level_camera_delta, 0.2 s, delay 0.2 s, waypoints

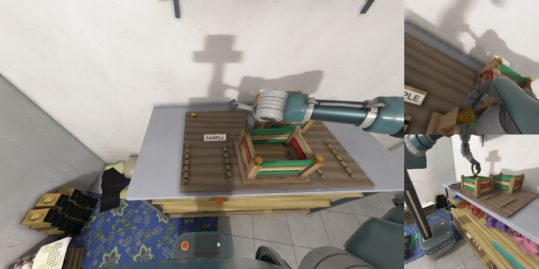R 195 426 398, 1 100 1, 24 -2 97, 30, tips 15 24 124, 24 69 125, 6 69 125, -10 41 61, -22 40 55. Base. Camera 1393, -1 77 64, 100 1 0

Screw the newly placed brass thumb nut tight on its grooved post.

R501499503502422500501t500500500i500500500m500499500r500500504l500500503 B500500500
